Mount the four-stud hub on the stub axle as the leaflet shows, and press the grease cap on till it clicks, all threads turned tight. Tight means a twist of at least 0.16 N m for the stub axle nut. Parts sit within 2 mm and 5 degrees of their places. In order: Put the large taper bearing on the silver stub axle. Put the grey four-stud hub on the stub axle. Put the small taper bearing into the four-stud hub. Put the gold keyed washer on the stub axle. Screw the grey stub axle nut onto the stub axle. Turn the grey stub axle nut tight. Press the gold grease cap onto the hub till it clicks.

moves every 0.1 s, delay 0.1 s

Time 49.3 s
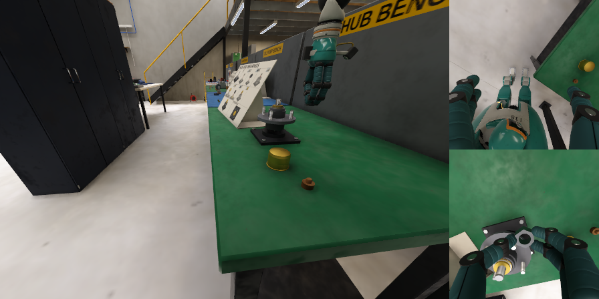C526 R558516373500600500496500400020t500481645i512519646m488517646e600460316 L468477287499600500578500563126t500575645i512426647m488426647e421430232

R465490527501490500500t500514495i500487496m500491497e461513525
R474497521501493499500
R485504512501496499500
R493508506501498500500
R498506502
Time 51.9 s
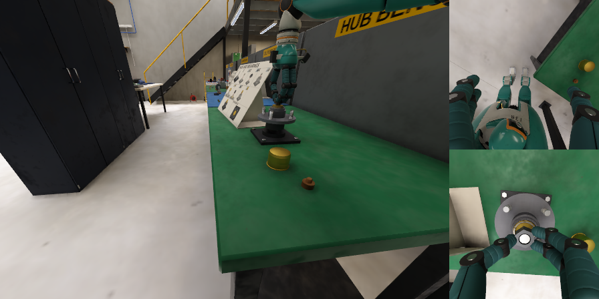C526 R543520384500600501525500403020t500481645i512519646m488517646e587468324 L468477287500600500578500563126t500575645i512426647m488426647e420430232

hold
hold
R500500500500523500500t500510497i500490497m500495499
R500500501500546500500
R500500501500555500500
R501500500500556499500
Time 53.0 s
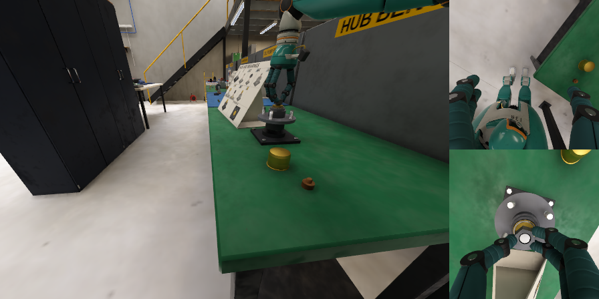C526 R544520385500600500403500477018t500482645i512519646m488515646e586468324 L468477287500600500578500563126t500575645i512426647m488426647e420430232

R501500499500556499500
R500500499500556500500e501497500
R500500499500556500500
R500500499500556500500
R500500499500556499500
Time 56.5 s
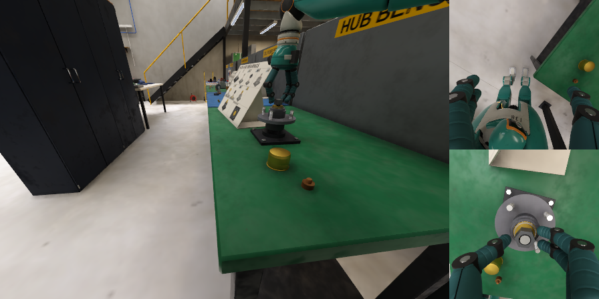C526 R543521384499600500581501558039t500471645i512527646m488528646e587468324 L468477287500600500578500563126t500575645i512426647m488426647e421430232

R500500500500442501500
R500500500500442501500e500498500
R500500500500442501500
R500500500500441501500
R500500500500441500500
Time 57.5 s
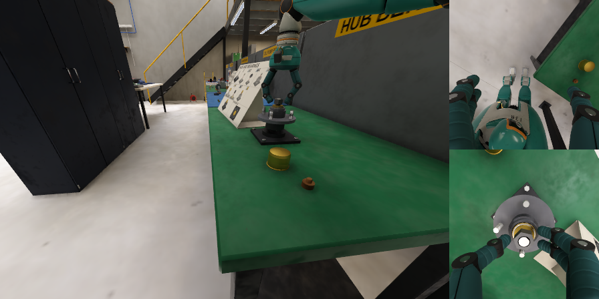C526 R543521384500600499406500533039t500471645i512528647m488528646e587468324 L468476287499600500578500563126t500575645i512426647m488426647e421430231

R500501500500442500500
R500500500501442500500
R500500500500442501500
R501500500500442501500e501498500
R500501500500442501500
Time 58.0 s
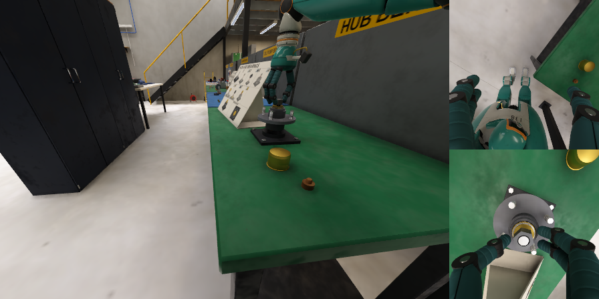C526 R546518383500600499428499431039t500471645i512528647m488528646e590465324 L472473286500600500577500564126t500575645i512426647m488426647e424427230

R500500500500441501500
R500500500500445500500
R500500500500466500500
R500500500500488500500
hold
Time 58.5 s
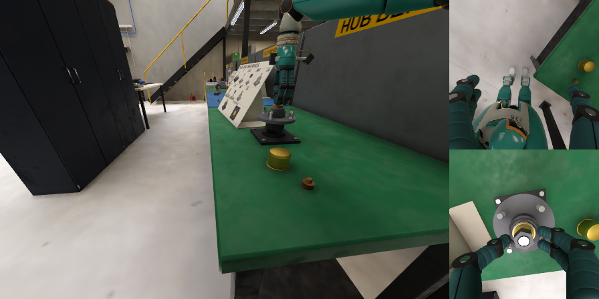C526 R544521384500600500503500400039t500471645i512528647m488528646e587469324 L468477287500600500578500563126t500575645i512426647m488426647e420430232

L500500500
Rt500504500i500496500m500496500
Rt500512500i500488500m500489500
Rt500512500i500488500m500489500
Rt500510500i500489500m500489500
R500500500500504500500t500502498i500501499m500501499
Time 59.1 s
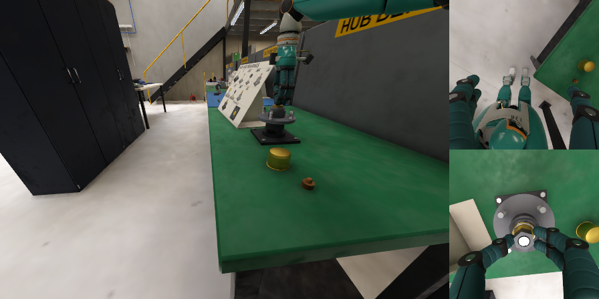C526 R544521384500600500503500400022t500479646i512519647m488519647e587469324 L468477287500600500578500563126t500575645i512426647m488426647e421430232

R500501500500524500500t500507496i500497497m500498498
R500501500500546500500t500513494i500492496m500494497e500497500
R500500499500556499500m500493498
R500499499500558499500t500514495i500490497m500492498
R500499499500559500500t500514495
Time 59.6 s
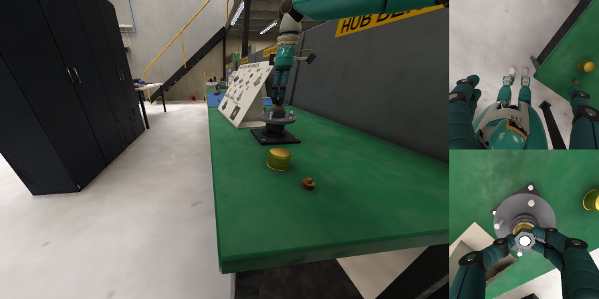C526 R544521384500600500440500420020t500481645i512518646m488517645e587468324 L468477287500600500578500563126t500575645i512426647m488426647e421430231

R500499499500559500500i500490497
R500499499500559500500
R499499499500558499500e500497500
R499499499500558499500
R499499499500559500500
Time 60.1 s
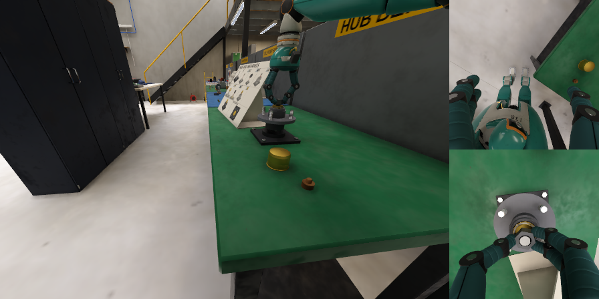C526 R544521384500600500401500516019t500481645i512518646m488517645e587468324 L468477287500600500578500563126t500575645i512426647m488426647e420430232

R499499499500559500500
R499499500500558500500
R499499500500558499500
R499499500500559499500e499497500
R499499501500559499500
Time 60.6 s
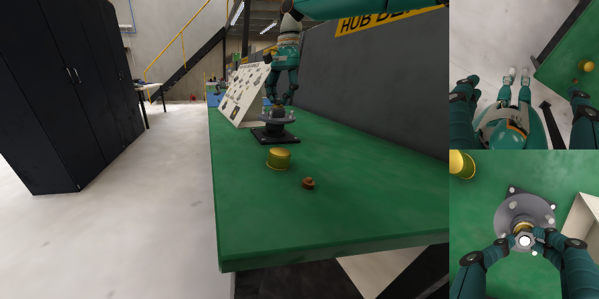C526 R544521384500600500469500595019t500481645i512518646m488517645e587468324 L468476287499600500578500563126t500575645i512426647m488426647e420430232

R499499501500558500500
R500500501500558500500
R500499501500558499500
R500499501500559499500
R500499501500559499500e500496500
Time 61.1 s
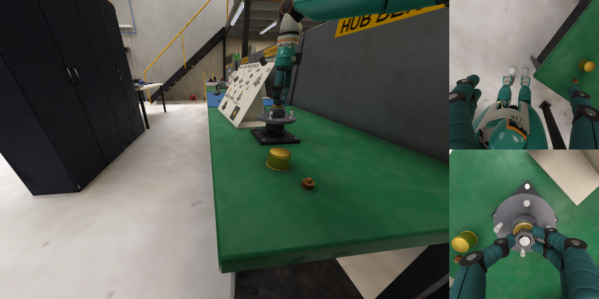C526 R543521384500600499570501571019t500481645i512518646m488516645e587468324 L468477287500600500578500563126t500575645i512426647m488426647e420430232

R500499501500559499500
R501499501500559499500
R501499501501558499500
R501500500501554499500
R501499500500535500500
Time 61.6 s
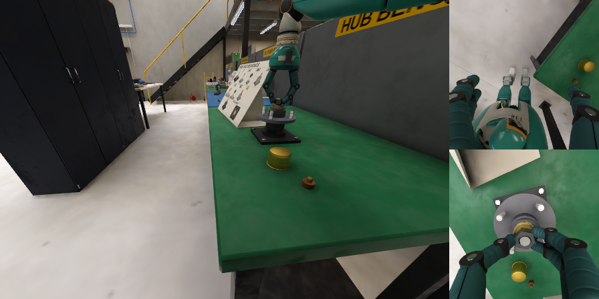C527 R546517385500600500596500471019t500481645i512518646m488517646e590463325 L471472288500600500578500563126t500575645i512426647m488426647e423426233

hold
R501499500500502500500
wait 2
Rt500511496i500493498m500494498
Rt500504499i500497499m500498499
Rt500499500i500501500m500501500
R501500500500496500500t500498500i500502500m500502500
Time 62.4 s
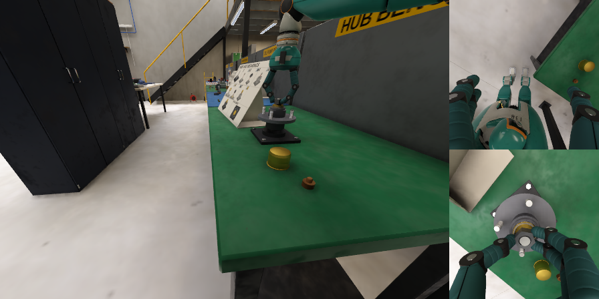C527 R546517385500600500588500452021t500480645i512519646m488517646e590463325 L471472288500600500578500563126t500575645i512426647m488426647e423426233

R501500500500476500500t500497500i500503500m500504500
R501500500500454500500t500497500i500504500m500505500
R500500500500444500500t500493499i500507500m500509500e499498500
R499500500500442501500t500495500m500507501
R499500500500442501500
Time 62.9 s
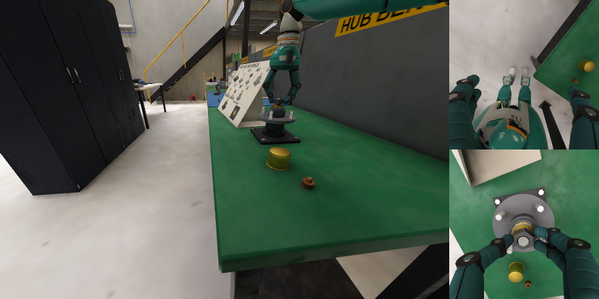C526 R547517385500600500599500517034t500473645i512525646m488524646e590463324 L471473288499600500578500562126t500575645i512426647m488426647e423426233

R500501500500441500500
R500500500500441500500
R500500500500442501500i500501500
R500500500500442501500e500498500
R500499500500442501500
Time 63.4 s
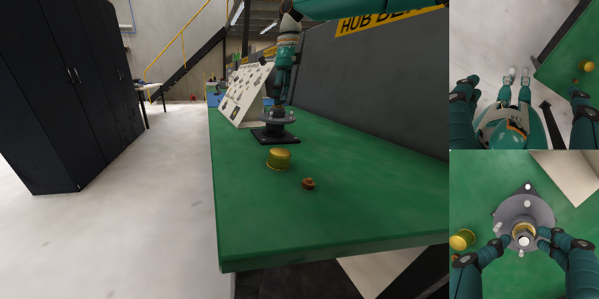C526 R544521384500600500530500595039t500471646i512527646m488527647e587468324 L468477287500600500578500563126t500575645i512426647m488426647e421430232

R500499500500442501500
R500501500500442500500
R500500500500442500500
R500499500500442500500
R500500500500442501500e500498500
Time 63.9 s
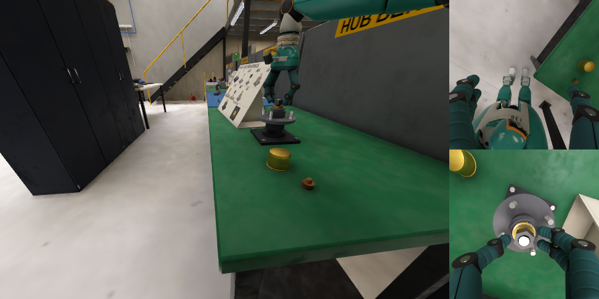C526 R544521384500600500429500571039t500471646i512528646m488527647e587469324 L468477287500600500578500563126t500575645i512426647m488426647e421430232

R500500500500441501500
R500499500500441500500
R500500500500442500500
R500500500500442501500
R500500500500442501500
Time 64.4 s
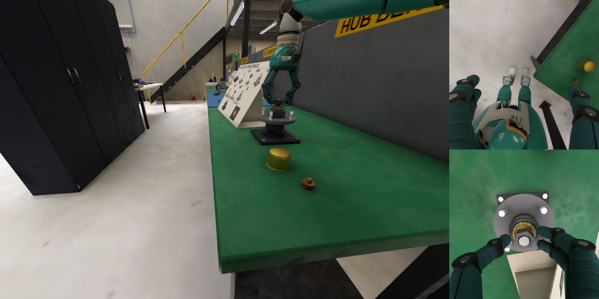C526 R544521384500600500405500470039t500471646i512528646m488527647e587469324 L468477287500600500578500563126t500575645i512426647m488426647e421430232

R500500500500442500500e500497500
R500500500500442500500
R499499500500441501500
R500499500500445501500
R500500500500466500500
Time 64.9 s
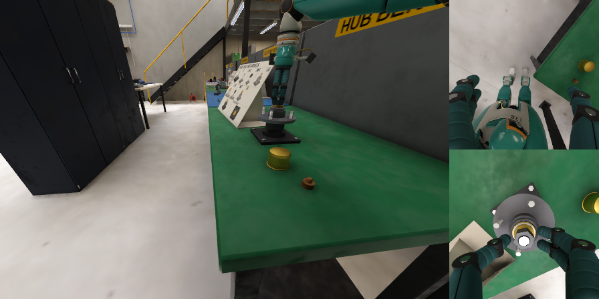C526 R546517383499600500483500401039t500471646i512528646m488527647e590465324 L472473286500600500577500564126t500575645i512426647m488426647e424426230

R500500500500488500500
R500500500
hold
Rt500505500i500497500m500496500
Rt500512500i500489500m500488500
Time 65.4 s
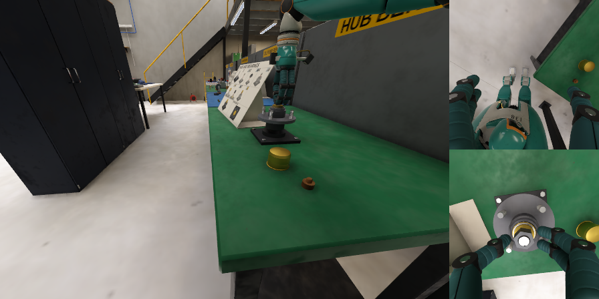C526 R544521384500600500502500400037t500473646i512527646m488527647e587469324 L468476287500600500578500563126t500575645i512426647m488426647e420430232

Rt500512500m500488500
Rt500506500i500489500m500490500
R500500499500504500500t500499499i500496500m500498500
R500500499500524500500t500506498i500499500m500497499
R500501500500546499500t500513496i500496498m500493497
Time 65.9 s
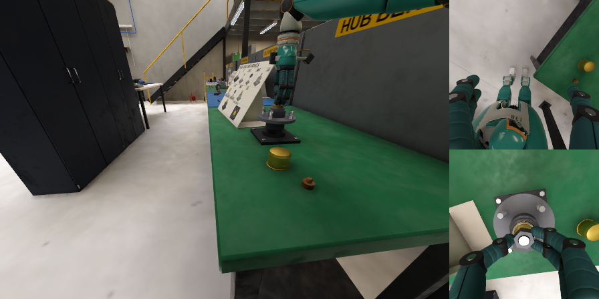C526 R546517383499600500488500401022t500478646i512517647m488517647e590465324 L472473286500600500577500564126t500575645i512426647m488426647e424427230

R500501500500556499500t500519494i500492497m500490496
R500500499500558499500t500519493i500490496m500489496e500497500
R500500499500559500500m500489496
R500500499500558500500t500517493i500489496
R500500499500558500500
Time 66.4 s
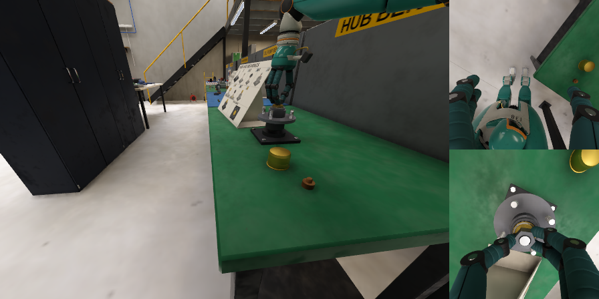C526 R544521384500600500407500464019t500481646i512518646m488516647e587468324 L468476287500600500578500563126t500575645i512426647m488426647e420430232

R499500499500558499500
R499500499499558499500e499497499
R499500499500558500500
R499500500500558500500
R499500500500559500500
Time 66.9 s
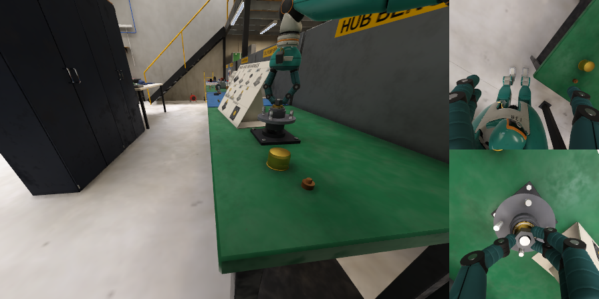C526 R544521384500600500425500566019t500481646i512518646m488516647e587468324 L468477287499600500578500563126t500575645i512426647m488426647e421430232

R499500500500558499500
R499500500500558499500
R499500501500558500500
R499500501500559500500e500497500
R500500501500559499500
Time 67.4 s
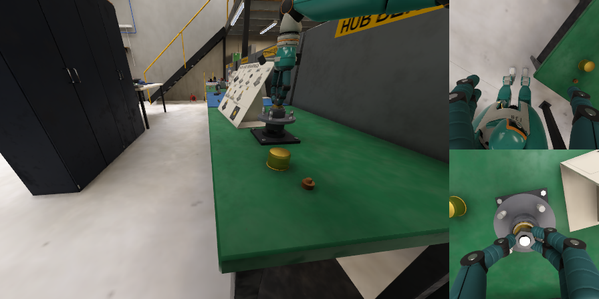C526 R544521384500600500524501597019t500481646i512518646m488516647e587468324 L468477287499600500578500563126t500575645i512426647m488426647e420430232

R500500501500558499500
R500500501500558499500
R500500501500559499500
R501500501500559499500
R501500501500559500500e501497499
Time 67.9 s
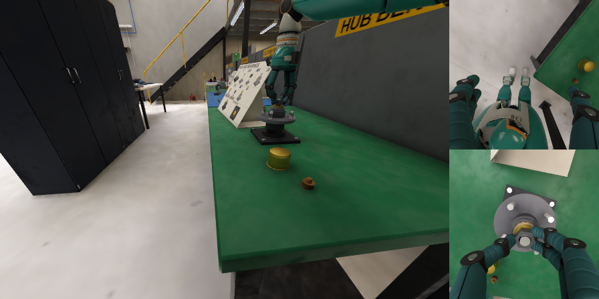C526 R543521384500600499597500524019t500481646i512518646m488516647e587468324 L468476287500600500578500563126t500575645i512426647m488426647e420430232

R501500501500558499500
R501500500500554499500
R501500500500534499500
R501500500500512500500
R501500500500502500500
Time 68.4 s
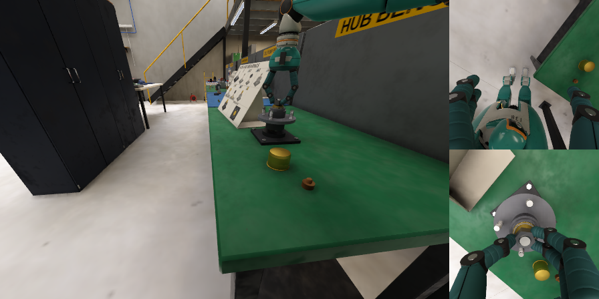C526 R546518383500600500588500453019t500481646i512518646m488516647e590464324 L472473286500600500577500564126t500575645i512426647m488426647e424427230

hold
Rt500513495i500492497m500492497
R501500500500500500500t500504499i500497499m500497499
Rt500499500i500501500m500501500
Rt500498500i500502500m500502500
R501500500500496500500t500497500i500503500m500503500
R501500500500476500500t500497500i500504500m500504500
R500500500500454500500t500492499i500508500m500510500
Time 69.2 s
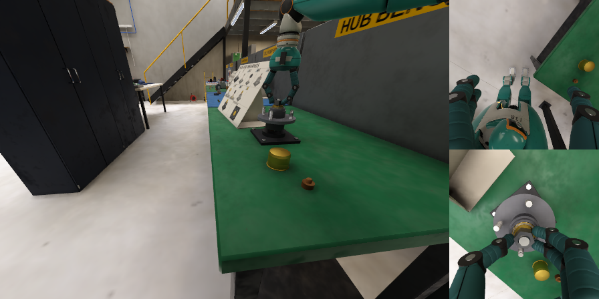C526 R544521384500600500594500466027t500476646i512521646m488520647e587468324 L468477287500600500578500563126t500575645i512426647m488426647e421430232

R500500500500444501500t500494499m500508500
R500500500500442501500e500498500
R500500500500441501500t500499500
R499499500500442500500
R500500500500442500500
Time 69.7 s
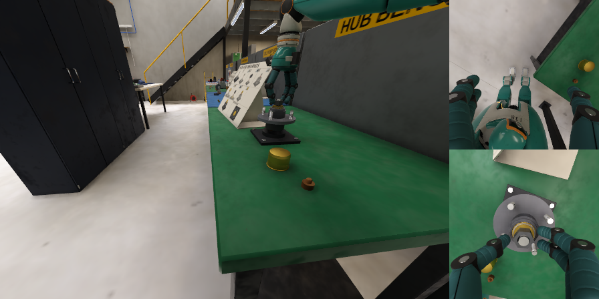C526 R544521384500600500575500566040t500470645i512528646m488527647e587468324 L468477287500600500578500563126t500575645i512426647m488426647e421430232

R500500500500442501500
R500500500500442501500
R500500500500441501500e500498500
R500500500500441500500
R500499500500442500500
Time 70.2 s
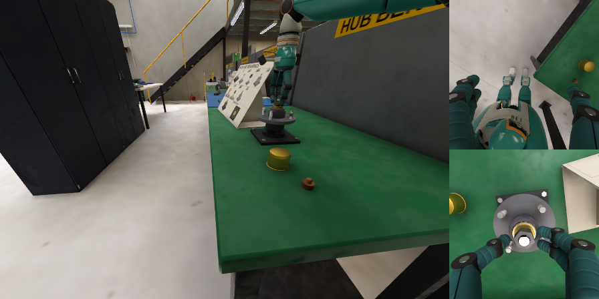C526 R544521384500600500476500597040t500470646i512528646m488527647e587468324 L468477287500600500578500563126t500575645i512426647m488426647e421430232

R500500500500442501500
R500501500500442501500
R500500500500442501500
R499500500500442500500e499498500
R500500500500442500500
